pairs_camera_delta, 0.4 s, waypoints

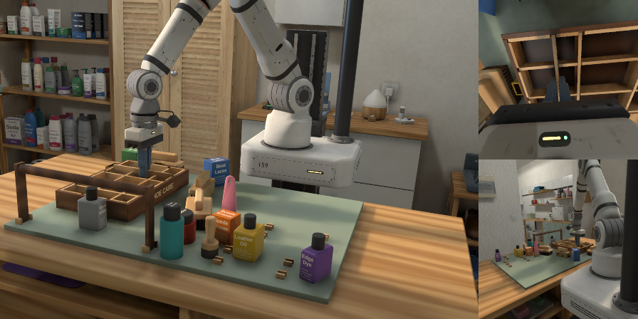R -243 32 1256, -5 96 27, -35 24 -91, 4. Base. Camera 440, 5 -96 -27

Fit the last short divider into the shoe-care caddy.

position x=+0 y=+9 z=+2 grip=-4 | base forward=+0 left=+0 turn_left=+0.0
